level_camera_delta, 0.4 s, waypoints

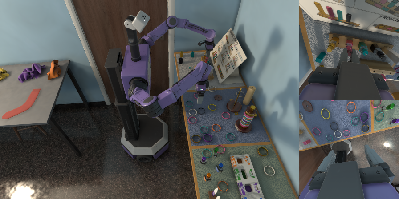R 220 949 803, 0 100 0, -5 0 -100, 94. L 417 1153 1443, 1 100 0, 2 0 -100, 14. Base. Camera 1263, -7 77 64, 100 9 0

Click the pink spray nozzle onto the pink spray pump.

R501500500500500500500 L502506499500498500486 B500500500
